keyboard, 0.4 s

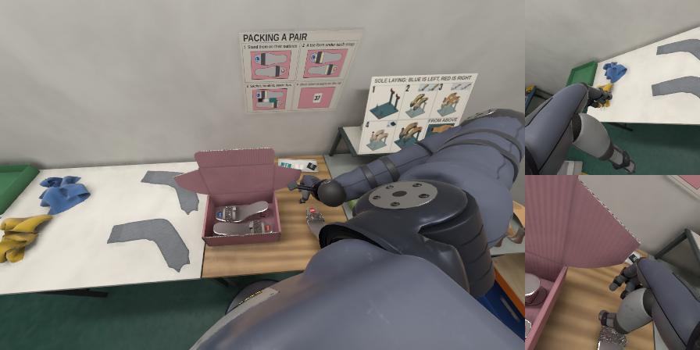R 150 591 350, -16 99 1, 10 1 99, 21, tips 15 22 124, 15 72 126, 7 43 74, -10 40 66, -22 39 59. L -562 283 -30, 0 100 0, 56 0 -83, 96, tips 15 12 123, 21 -106 124, 4 -106 125, -13 -107 122, -28 -104 102. Base. Head -34 53. Camera 765, 0 80 60, 100 0 0

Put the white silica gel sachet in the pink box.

R> d45 f19 w74 e2 z3 thumb 0 -2 0 index 0 1 0
